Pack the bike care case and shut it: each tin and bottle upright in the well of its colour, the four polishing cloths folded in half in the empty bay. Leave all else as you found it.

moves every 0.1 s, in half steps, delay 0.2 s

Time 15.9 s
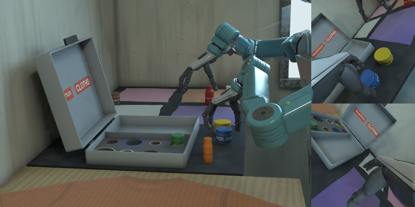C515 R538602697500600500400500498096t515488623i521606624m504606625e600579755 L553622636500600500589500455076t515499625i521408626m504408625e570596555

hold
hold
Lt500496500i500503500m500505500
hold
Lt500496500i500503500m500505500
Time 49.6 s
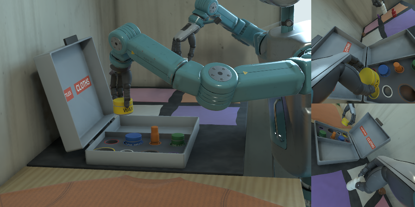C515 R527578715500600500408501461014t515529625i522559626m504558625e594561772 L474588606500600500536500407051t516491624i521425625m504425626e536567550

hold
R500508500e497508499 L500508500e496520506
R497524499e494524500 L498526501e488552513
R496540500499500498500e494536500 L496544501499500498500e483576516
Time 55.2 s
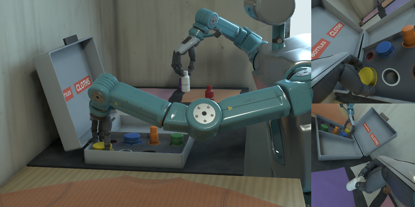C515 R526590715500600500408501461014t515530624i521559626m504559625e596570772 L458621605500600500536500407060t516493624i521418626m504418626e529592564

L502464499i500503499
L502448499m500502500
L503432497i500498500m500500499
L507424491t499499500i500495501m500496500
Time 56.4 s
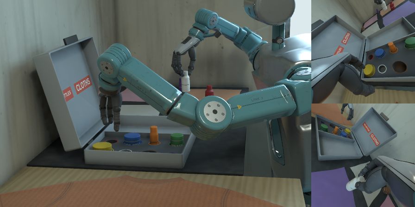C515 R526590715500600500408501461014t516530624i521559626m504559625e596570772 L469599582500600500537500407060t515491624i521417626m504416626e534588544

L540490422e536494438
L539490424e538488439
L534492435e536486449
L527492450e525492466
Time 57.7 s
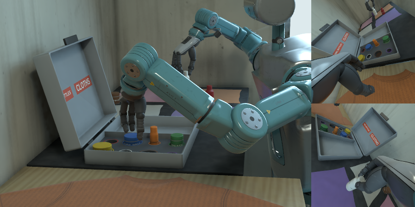C515 R526590715500600501408501461014t516530624i521559626m504559625e593572772 L484595554500600500536500407060t515491624i521417626m504416626e547586525

R473498444500498500500
R467496429500496500500
R463496418500496500500t501513497i499489496e385514445
R461496412500496500500e399494441
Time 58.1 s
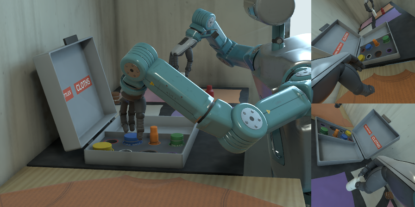C515 R522590705500600500408500460014t516530624i521559626m504559625e567586765 L484595555500600500536500407060t515491624i521417626m504416626e547586525

R461496412500496500500e416482445
R461498414500496500500e429476447
R461498414499496503500
R461496414499496503500
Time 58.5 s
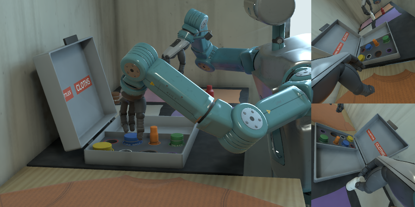C515 R513589686501600501410501457014t516530625i521559626m504559625e548582752 L484595555500600500537500407060t515491624i521417626m504416626e547586525

R461496414498496501500e444484434
R459498415500496500500e454472439
R460496417499496503500e459474435
R462496416499496503500
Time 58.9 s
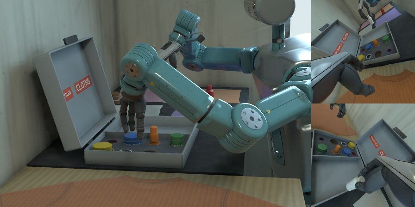C515 R505589668501600500411501455014t516530625i521559626m504559625e535578738 L484595555500600500537500407060t515491624i521417626m504416626e547586525

R461498414498496501500
R459498415498496501500
R459496415498494501500
R461496414
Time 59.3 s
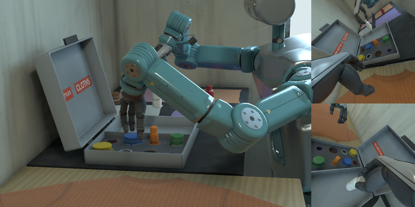C515 R496588649501600501412501452014t516530625i521559626m504559625e528575721 L484595555500600500537500407060t515491624i521417626m504416626e547586525

R461496414499496503500
R459496415499496503500
R459496415498496501500
R459496415498496501500
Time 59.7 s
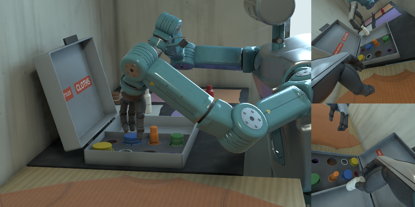C515 R488587631500600501414500449014t516530625i521559626m504559625e524572704 L484595555500600500537500407060t515491624i521417626m504416626e547586525

R459498415498496501500e505474416
R462504416498496501500e512462422
R464514420499496503500e517460424
R470538441499496503500e512480450
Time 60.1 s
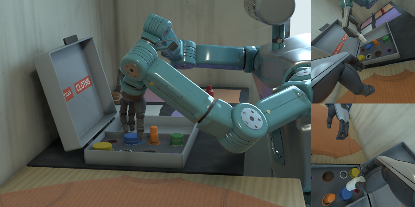C515 R480587612501600500415501447014t516530625i521559626m504559625e525566685 L484595555500600500537500407060t515491624i521417626m504416626e547586525

R481560462e506498476
R490568485e498510501
R496558495e496512510 L500498500498500501500
R500544500e496506512
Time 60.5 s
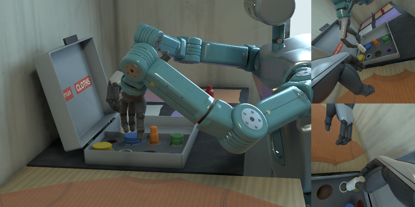C515 R474596601500600501416500445014t516530625i521559626m504559625e527564678 L484595555500600500536500407060t515491624i521417626m504416626e547586525

R500528500e497504508
R501512502e498502505
hold
hold
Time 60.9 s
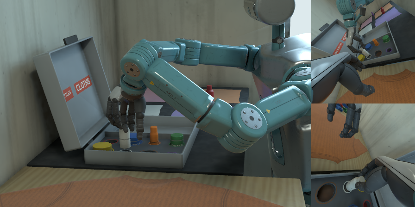C515 R474605601500600500416500445014t516530625i521559626m504559625e526565680 L484595554500600499537499407060t515491624i521417626m504416626e547586525

hold
R496506500
R496512500
R497514499
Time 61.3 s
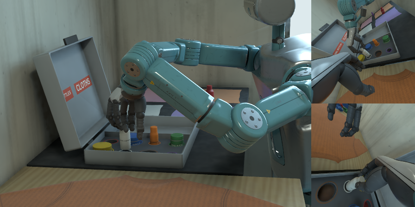C515 R474605601500600500416500445014t516530625i521559626m504559625e526566680 L484595554500600499537499407060t515491624i521417626m504416626e547586525

R500516500
R500516500
R500516500
R500516500
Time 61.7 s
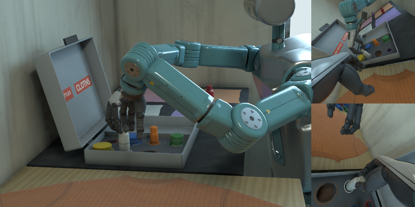C515 R474608601500600500417500445014t516530625i521559626m504559625e526568680 L484595554500600499537499407060t515491624i521417626m504416626e547586525

R500516500
R500514500
R500512500
hold
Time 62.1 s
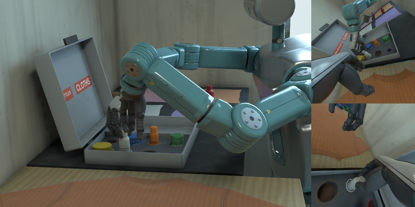C515 R474612601500600500416500445014t516530625i521559626m504559625e526570680 L484595554500600499537499407060t515491624i521417626m504416626e547586525

R500504500
hold
hold
Rt501510497i499493497
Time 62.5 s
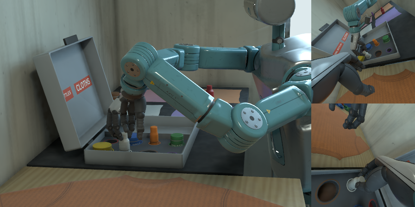C515 R473613601500600500416500445015t515528625i521559626m504559625e525570680 L484595554500600499537499407060t515491624i521417626m504416626e547586525

Rt500503499i500497499m500499500
Rt500499500i500501500m500501500
Rt500499500i500501500m500502500
Rt500499500i500502500m500503500
Rt500498500i500503500m500503500
Rt500495500i500507500m500507500
Rt500491500i500512500m500511500
Rt500494500
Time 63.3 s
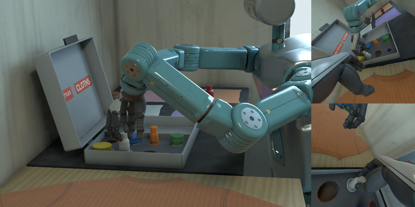C515 R474613601500600500416500445021t515526625i522562626m504562625e525570680 L484595554500600499537499407060t515491624i521417626m504416626e547586525

Rt500498500i500506500
hold
hold
hold
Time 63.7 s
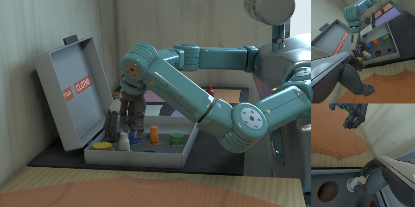C515 R474613601500600500416500445037t515521625i522573626m504572625e525570680 L484595554500600499537499407060t515491624i521417626m504416626e547586525

hold
R500486500
R500468500
R501450502
R504440509t500499500i500501500m500502500
R518446534500502500500t500495500i500506500m500506500e499464539
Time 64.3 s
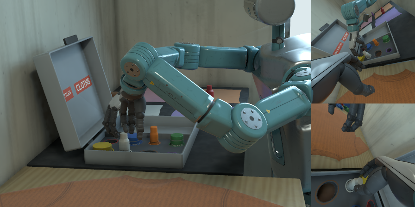C515 R474607601500600500416500445037t515521625i522573626m504572625e526567680 L484595554500600499537499407060t515491624i521417626m504416626e547586525

R533460560500504500500e495466573
R540478579500506500500
R545494585499506498500
R546502587499506498500
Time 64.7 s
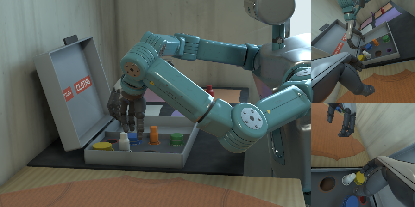C515 R479598612499600500415499447047t515516625i522578626m504578625e525561693 L484595555500600499536499407060t515491624i521417626m504416626e547586525

R546502587501506497500
R546500587501506497500e518492588
R545500585502506499500
R546502587502506499500
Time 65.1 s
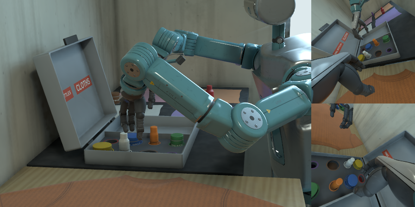C515 R489598630499600499413499451048t515516625i522579626m504578625e527561714 L484595554500600499537499407060t515491624i521417626m504416626e547586525

R546502587499506498500
R546502587499504498500
R546502587501504497500
R548502587501506497500e551506579
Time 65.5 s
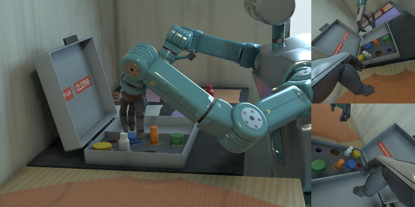C515 R499598649499600499411499454048t515516625i522579626m504578625e534562732 L484595554500600499536499407060t515491624i521417626m504416626e547586525

R547502585501506497500e556506576
R545502585502506499500e564506574
R543502586502506499500
R546500587499506498500
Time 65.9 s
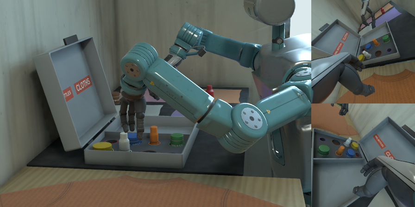C515 R509599668499600500409499458048t515516625i522579626m504578625e546563749 L484595554500600499537499407060t515491624i521417626m504416626e547586525

R548502587499506498500
R545500585502506499500
R545500585502506499500
R545500585501506497500
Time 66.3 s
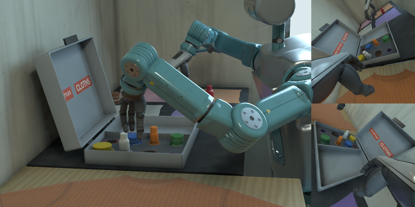C515 R518599686499600499407499462048t515516625i522579626m504578625e565568764 L484595554500600499536499407060t515491624i521417626m504416626e547586525

R545502585501506497500
R543500586
R543500586500504500500
R545500585500506500500e614536506
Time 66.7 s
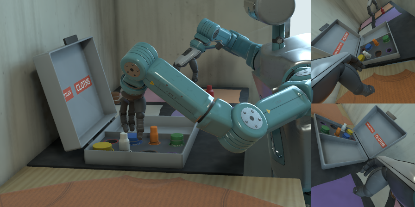C515 R528599705500600500406500466048t515516625i522579626m504578625e589574772 L484595554500600499536499407060t515491624i521417626m504416626e547586525

R547502585500508500500
R547502585502506499500
R545500585501506497500
R545500585501506497500e579534477
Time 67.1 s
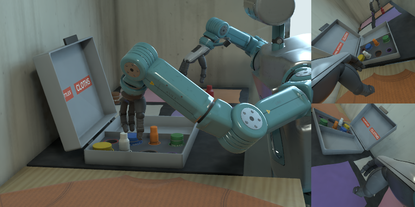C515 R538599723499600499405499470048t515516625i522579626m504578625e614581771 L484595554500600499537499407060t515491624i521417626m504416626e547586525

R545502585500506500500e571536472
R545502585500506500500e562530471
R544508584502506499500e549526472
R536530568502504499500
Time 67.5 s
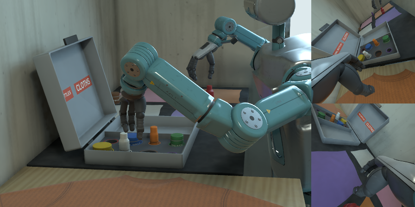C515 R548599742500600499403499474048t515516625i522579626m504578625e630588765 L484595554500600499536499407060t515491624i521417626m504416626e547586525

R526552548
R512558525502502499500
R503552507
R500538500e511512489
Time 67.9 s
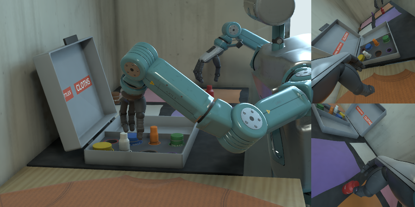C515 R553608753500600499403500477048t515516625i522579626m504578625e639593759 L484595554500600499537499407060t515491624i521417626m504416626e547586525

R500524500e506512493
R499512498
hold
hold
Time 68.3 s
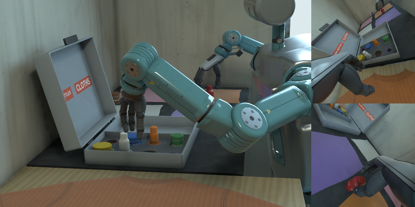C515 R553614753500600500403500477048t515516625i522579626m504578625e641595757 L484595554500600499537499407060t515491624i521417626m504416626e547586525

hold
Rt500507500i500494500m500495500
hold
Rt500507500i500494500m500495500
Rt500505500i500494500m500495500
Rt500505500i500494500m500495500
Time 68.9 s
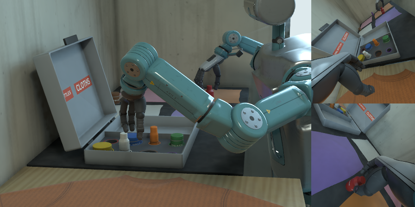C515 R553614753500600500403500477037t515521625i522574626m504574625e641595757 L484595554500600499537499407060t515491624i521417626m504416626e547586525

Rt500505500i500493500m500495500
Rt500505500i500493500m500495500
Rt500506500i500493500m500495500
Rt500505500i500493500m500495500
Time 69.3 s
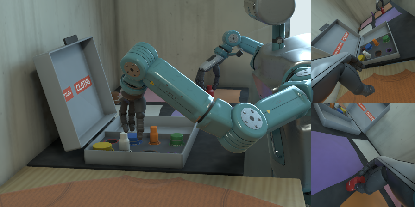C515 R553614753500600500403500477025t515527625i522566626m504568626e641595757 L484595554500600499537499407060t515491624i521417626m504416626e547586525

Rt500501500i500493500m500494500
Rt500500499i499498499m500494500
Rt500506498i499495498m500499499
Rt501513497i499494498m500499499
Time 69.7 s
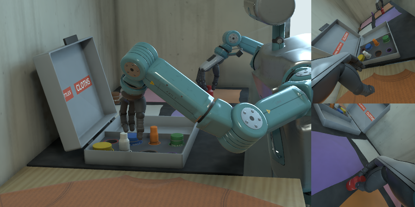C515 R553614753500600500403500477018t515529625i522560627m504563626e641595757 L484595554500600499537499407060t515491624i521417626m504416626e547586525

Rt501511497
Rt501511498i500492498m500497499
Ri500491497m500496498
Rt501512497i499490497
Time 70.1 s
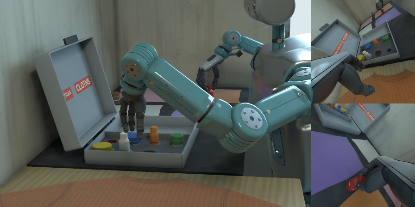C515 R553614753500600500403500477016t515531625i521560626m504563626e641595757 L484595554500600499537499407060t515491624i521417626m504416626e547586525

hold
Rt502515496i499490497
R500494500
R500480500
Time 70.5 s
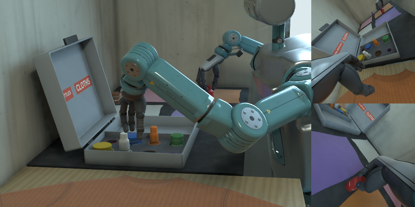C515 R553614753500600500403500477015t514530625i521559626m504562625e641595757 L484595554500600499537499407060t515491624i521417626m504416626e547586525

R498462501i499489496
R498446501
R497432497e468478523
R494420491e454476529
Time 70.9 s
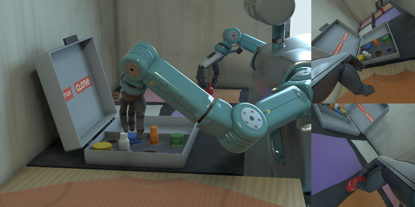C515 R553609753500600500403500477015t514531625i521559626m504562625e639593759 L484595554500600499537499407060t515491624i521417626m504416626e547586525

R481428473
R463452450499496498500
R450476434499494498500
R445492427500494500500
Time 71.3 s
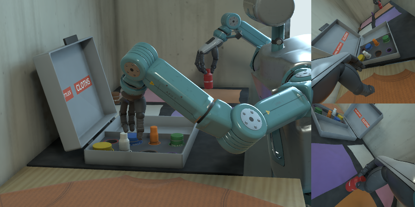C515 R550594749500600500403500477015t514531625i521559626m504562625e628587766 L484595554500600499537499407060t515491624i521417626m504416626e547587525

R444498425499494503500
R447500426498494501500
R447500426500494500500
R444498425500494500500
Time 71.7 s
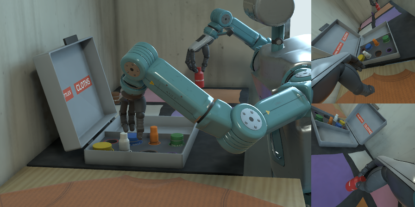C515 R539592733500600500404500472015t514531625i521559626m504562625e613580771 L484595554500600499537499407060t515491624i521417626m504416626e547587525

R444498425498494501500
R447498426499494503500
R447500426501494502500e404476491
R444498425500494500500e403472485
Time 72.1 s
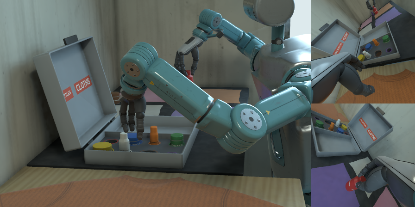C515 R527591717501600500405501468015t514531625i521559626m504562625e592574772 L484595554500600499537499407060t515491624i521417626m504416626e547587525

R444498425498494501500t503515496i499488496m500498500e403474474
R445500427498494501500e410480469
R445500427501494502500e412484464
R447496426501494502500e416482458
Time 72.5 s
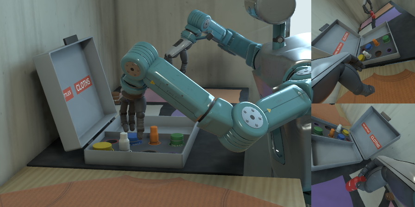C515 R515591701501600500407501464015t514531625i521559626m504562625e571569767 L484595554500600499537499407060t515491624i521417626m504416626e547586525

R447498426498494501500e420484450
R444500425498494501500e425488448
R444500425501494502500e431486446
R447498426501494502500
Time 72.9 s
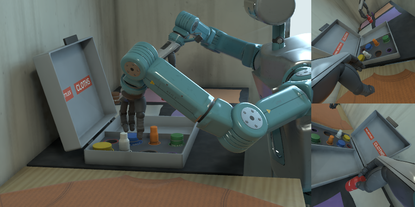C515 R504591685501600500409501459014t514531625i521560626m504562625e554566756 L484595554500600499537499407060t515491624i521417626m504416626e547586525

R447498426500494500500 L500500500
R445498427498494501500
R447498426499494503500
R447500426499494503500
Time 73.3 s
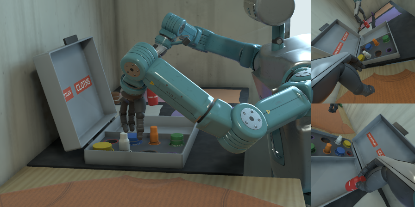C515 R492591669501600500411501455014t514531625i521560626m504562625e540563742 L484595554500600499537499407060t515491624i521417626m504416626e547586525

R447500426500494500500
R445498427500494500500
R444498425499494503500e469490422
R445498427499494503500
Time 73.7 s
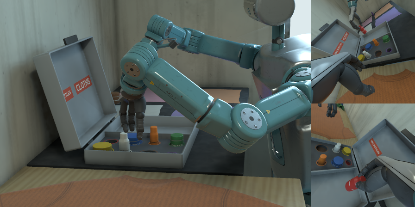C515 R480591653502600500413501451014t514531625i521560626m504562625e531562726 L484595554500600499537499407060t515491624i521417626m504416626e547586525

R445498427499494503500
R445500427499494503500t504515496i499487495
R451512431501496502500
R461536445501496502500
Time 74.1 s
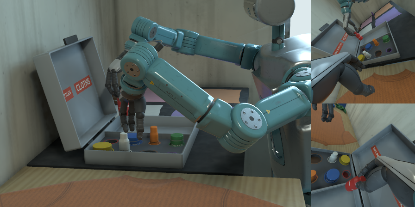C515 R468591637501600500415501447014t514531625i521560626m504562625e526562707 L484595554500600499537499407060t515491624i521417626m504416626e547586525

R473552464
R486556486
R497546497
R501534502
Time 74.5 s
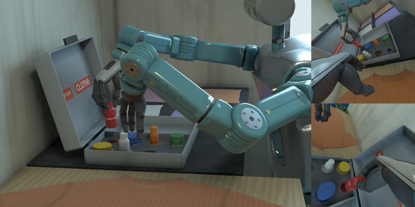C515 R461599626501600500416501445014t515531625i522559626m504561625e524567696 L484595554500600499537499407060t515491624i521417626m504416626e547586525

R501520502
R500508500t503515495m501499500e501498504
hold
hold
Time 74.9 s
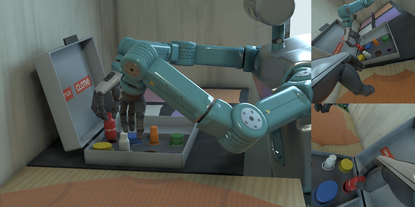C515 R461605626500600500416500445014t515531625i522559626m504561625e524569698 L484595554500600499537499407060t515491624i521417626m504416626e547586525

hold
R504502500501500508500
R508506499501500514500
R506508500502500510500
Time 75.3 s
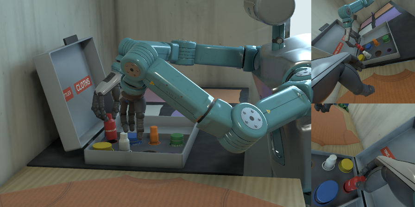C515 R461605626499600500416500445015t515531625i522559626m505562626e524569699 L484595554500600499537499407060t515491624i521417626m504416626e547586525

R502510499
R500512500
R500514500
R500516500
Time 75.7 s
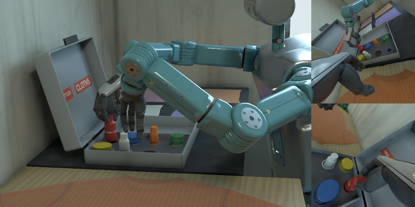C515 R462607626493600501416495445015t515531625i522559626m505562626e524570700 L484595554500600499537499407060t515491624i521417626m504416626e547586525

R500516500
R500514500
R500514500
R500512500
